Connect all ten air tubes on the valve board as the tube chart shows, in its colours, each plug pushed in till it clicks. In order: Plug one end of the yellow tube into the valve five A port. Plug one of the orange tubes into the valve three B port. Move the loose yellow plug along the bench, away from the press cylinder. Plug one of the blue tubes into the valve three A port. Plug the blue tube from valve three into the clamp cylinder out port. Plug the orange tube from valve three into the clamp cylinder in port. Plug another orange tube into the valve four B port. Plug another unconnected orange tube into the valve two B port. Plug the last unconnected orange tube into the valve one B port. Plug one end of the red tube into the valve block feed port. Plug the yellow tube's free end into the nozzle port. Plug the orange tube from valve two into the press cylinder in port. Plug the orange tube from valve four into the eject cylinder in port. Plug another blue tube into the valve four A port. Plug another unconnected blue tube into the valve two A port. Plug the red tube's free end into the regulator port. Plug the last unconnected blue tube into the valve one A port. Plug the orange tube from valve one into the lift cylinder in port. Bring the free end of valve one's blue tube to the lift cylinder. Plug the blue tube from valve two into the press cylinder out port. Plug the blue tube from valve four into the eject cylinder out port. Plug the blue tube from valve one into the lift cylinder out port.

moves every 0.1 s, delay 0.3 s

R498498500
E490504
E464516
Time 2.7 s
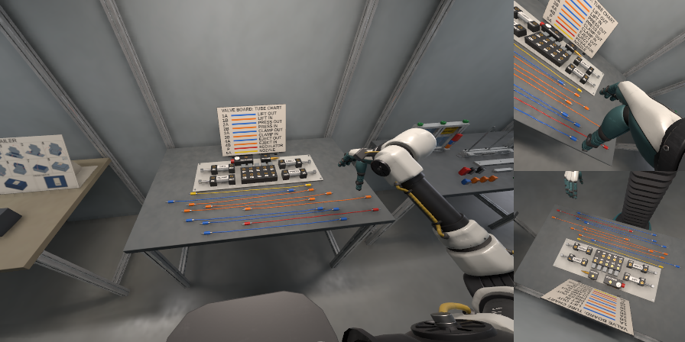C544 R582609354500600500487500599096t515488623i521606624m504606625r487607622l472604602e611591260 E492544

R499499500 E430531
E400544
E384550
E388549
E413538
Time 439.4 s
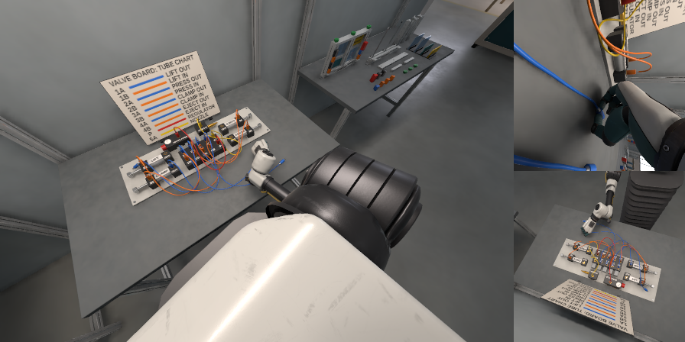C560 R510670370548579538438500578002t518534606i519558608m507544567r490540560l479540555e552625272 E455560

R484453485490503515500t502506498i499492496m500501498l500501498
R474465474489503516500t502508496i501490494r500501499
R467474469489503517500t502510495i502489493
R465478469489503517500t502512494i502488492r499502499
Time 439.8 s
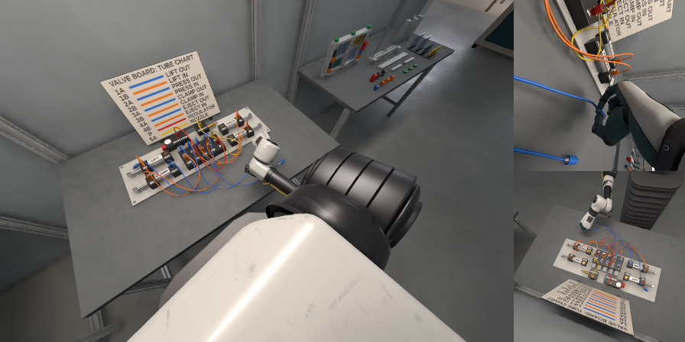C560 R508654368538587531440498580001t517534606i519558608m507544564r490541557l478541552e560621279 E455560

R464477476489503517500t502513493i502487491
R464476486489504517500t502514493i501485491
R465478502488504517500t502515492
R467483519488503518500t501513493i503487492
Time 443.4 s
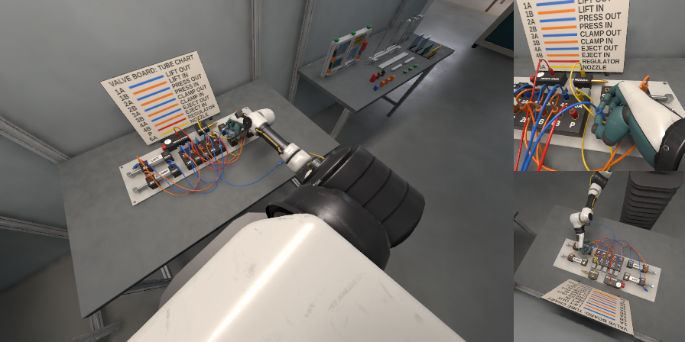C560 R465656387442577474458500591003t518534606i518558609m507546562r490543556l478542551e545615308 E455560

R500504498502500494500t501512494i502488493
Rt501513494i503487493
hold
hold
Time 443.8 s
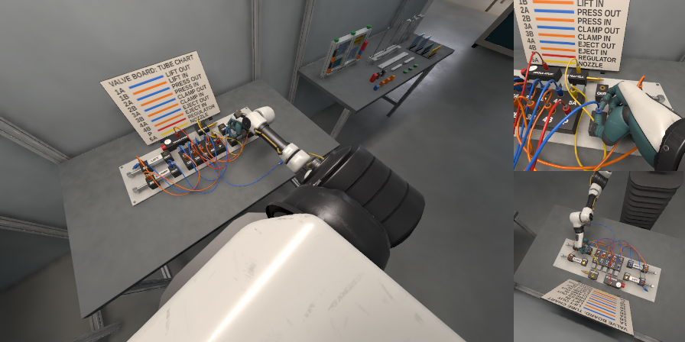C560 R467657388450583477458500591002t518534606i518558609m507545563r490543556l478542551e543616307 E455560

hold
hold
hold
R498500499
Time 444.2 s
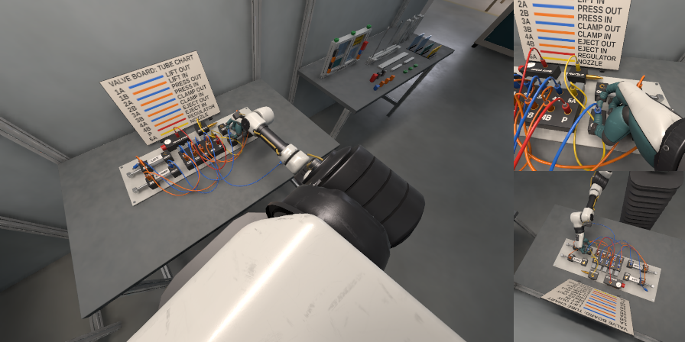C560 R467658387451584477458500591001t518534606i524557609m507545563r490543556l478542551e543616307 E455560

R498501498t501518490i498483488
R498504498t502521487i499480485
R498507498t503522487
R499511498
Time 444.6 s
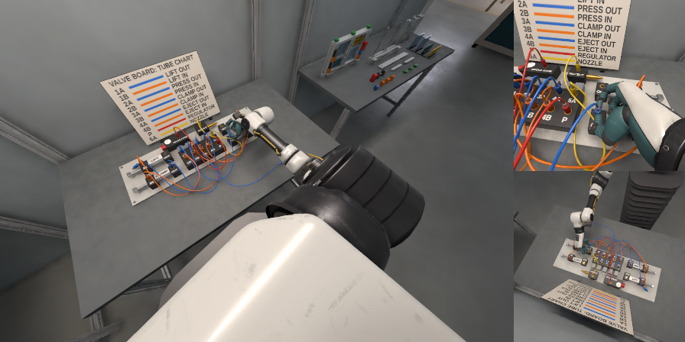C560 R467658388451584477458500591001t518534606i523557609m507545563r490543556l478542551e543616307 E455560

R500514498
R500516497
R499517497
R499516497
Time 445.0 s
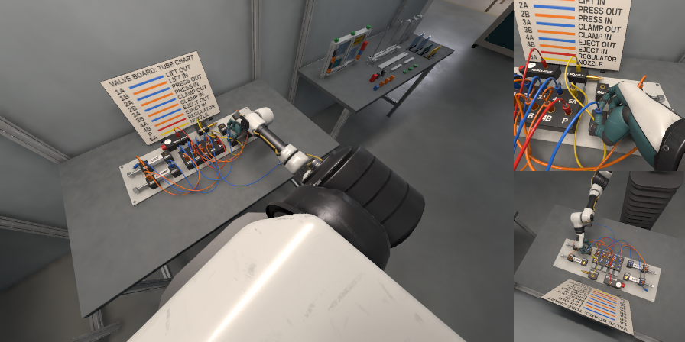C560 R466658388450584478458499591002t518534606i519558609m507545563r490543556l478542551e542616308 E455560

R499517496
R499518496
R498518496
R498516496
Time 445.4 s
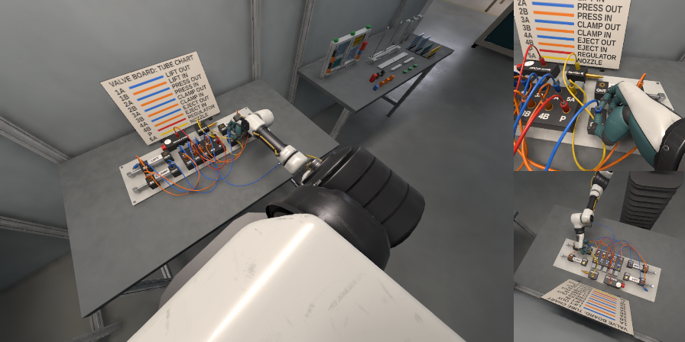C560 R467660389450584478458499591002t519534606i519558608m507545563r490543556l478542551e541616308 E455560

hold
hold
hold
hold
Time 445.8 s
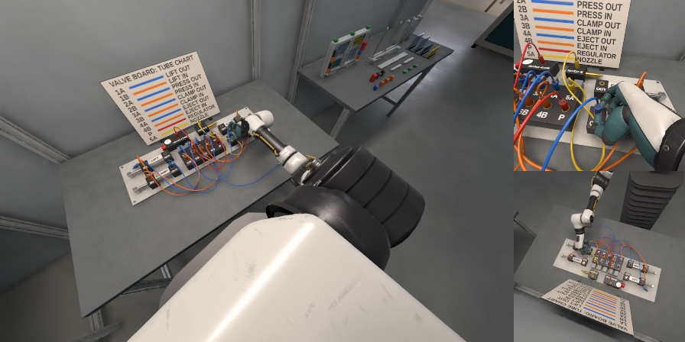C560 R467662389450584478458498591002t519534606i519558608m507545563r490543556l478542551e540616308 E455560

R498506497t501522488i504480487
R499499499t500515492i502486491m500500503r500499502l501499502
R499498499t499503499i500498497m500500506r500498506l500499503
R499497499t499496500i499506499m500499510r501496507l500498505
R498495499t499495501i498508500r500499507
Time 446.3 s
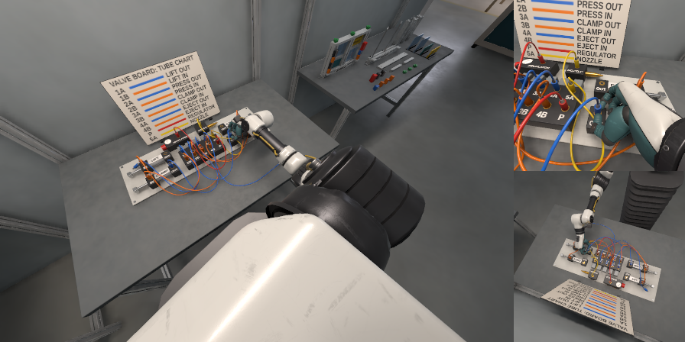C560 R467661389451584478458499591002t519534606i519558608m507545563r490543556l478542551e541616308 E455560

R498494499501499500500t499494501i498508501m499499505l500499504
R497492499502499496500t499497501i499503501r500501503l500499504
R498491498504500491500t500499500m500500501r500500502l501500504
R497490498506500487500t500501500i500499500
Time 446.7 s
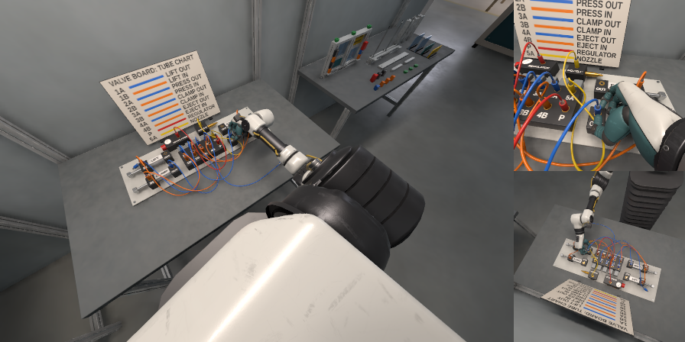C560 R467660388451584477458500591008t518530606i518564607m507543573r490540564l478540556e542616307 E455560

R497491498508500484500l501500501
R497490498508500484500
R498491498506500486500
R498492498504500492500
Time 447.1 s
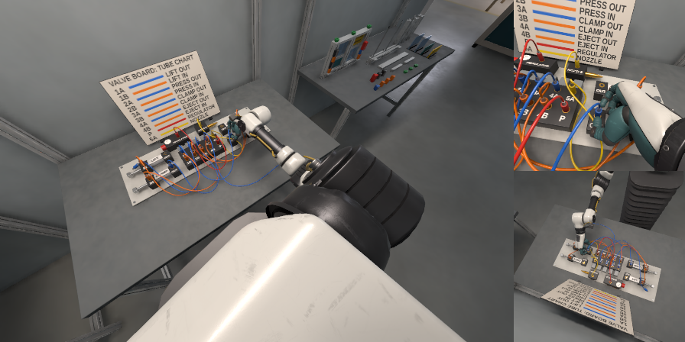C560 R467658388462591482458500591010t517529607i517565608m506543574r490540566l479540560e537618305 E455560

R499494498
R500496498
R500497499
hold
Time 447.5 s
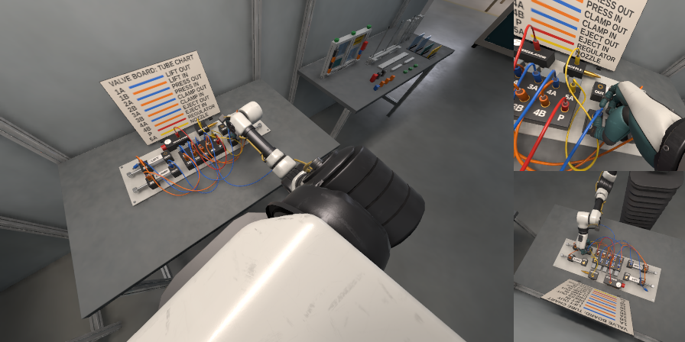C560 R467655388476597489458500591010t517529607i517565608m506543574r490540566l479539560e533619304 E455560

hold
hold
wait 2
R500498498
hold
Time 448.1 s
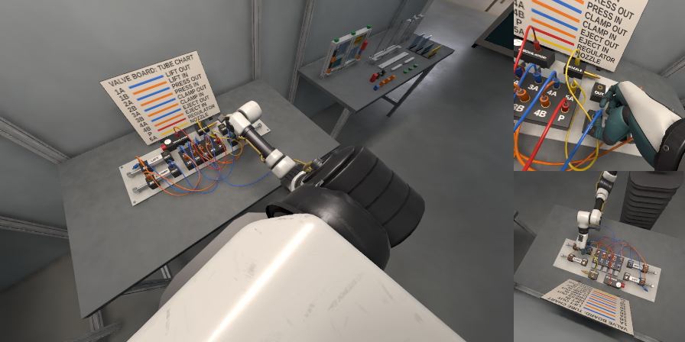C560 R467655388476597489458500591010t517529607i517565608m506543574r490540566l479539560e532619304 E455560

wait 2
Rt500504500i500495500
hold
Ri500495500
Rt500502500i501495500
Ri501495500
Rt500498500i501495500
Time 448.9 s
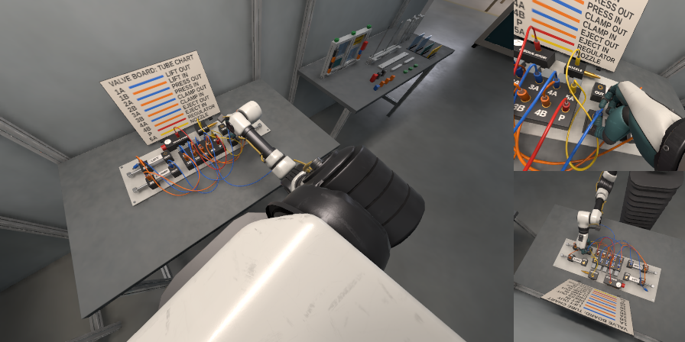C560 R467655387476597489458500591004t517533607i518561608m506543574r490540566l479539560e533619304 E455560

Rt501502498i501496498
Rt502511494i502489493m500500497r500500497l500500498
Rt502519488i503483487
Rt503521487i504481486m500500497r500500497l501500497
